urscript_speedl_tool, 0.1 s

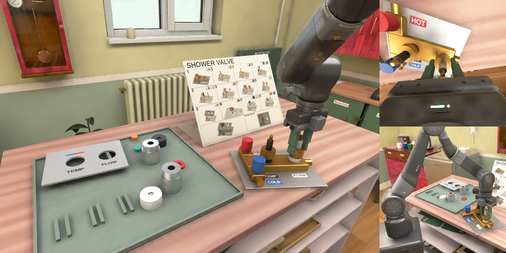R 324 346 567, 0 100 0, 90 0 43, 39. Base. Camera 418, 1 45 89, 100 -3 0

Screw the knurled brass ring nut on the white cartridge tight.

speedl(in_tool([-0.002, -0.003, 0.003, -0.01, 0.00, 2.06]), a=5)
rq_move(194)
set_base([0.000, 0.000, 0.00])
